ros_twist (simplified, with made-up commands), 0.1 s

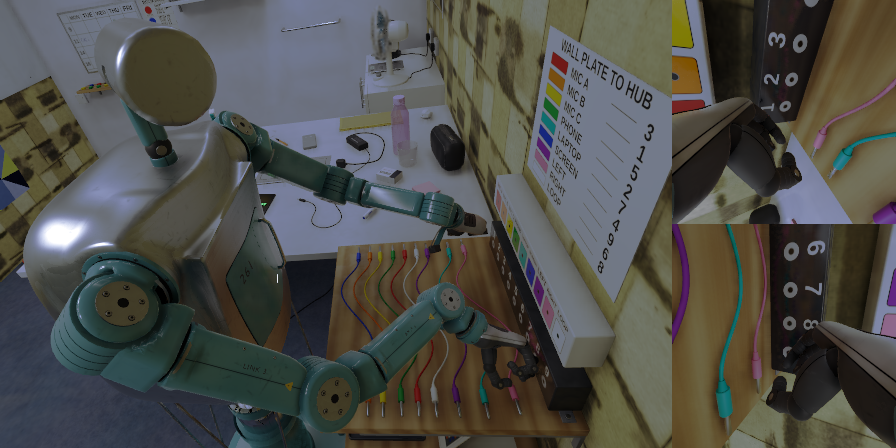R 599 -92 41, 22 -63 -74, 93 36 -3, 7, tips 18 31 106, 18 63 107, 6 44 74. L 572 341 63, -9 62 -78, -99 -2 10, 8, tips 18 -31 107, 18 -63 108, 6 -43 74. Base. Camera 395 -504 778, -16 78 -60, 99 8 -15

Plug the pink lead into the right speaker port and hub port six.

right_twist: {linear: {x: 0.000, y: 0.000, z: -0.023}, angular: {x: 0.00, y: 0.00, z: 0.00}}
right_gripper: {position: 0.008}
right_thumb: {thumb_x: 0.000, thumb_y: 0.000, thumb_z: 0.000}
right_index: {index_x: 0.000, index_y: 0.000, index_z: 0.000}
right_middle: {middle_x: 0.000, middle_y: 0.000, middle_z: 0.000}
left_twist: {linear: {x: 0.009, y: -0.002, z: -0.080}, angular: {x: 0.11, y: 0.15, z: -0.04}}
left_gripper: {position: 0.007}
left_thumb: {thumb_x: 0.000, thumb_y: 0.000, thumb_z: 0.000}
left_index: {index_x: 0.000, index_y: 0.000, index_z: 0.000}
left_middle: {middle_x: 0.000, middle_y: 0.000, middle_z: 0.000}
cmd_vel: {linear: {x: 0.000, y: 0.000}, angular: {z: 0.00}}
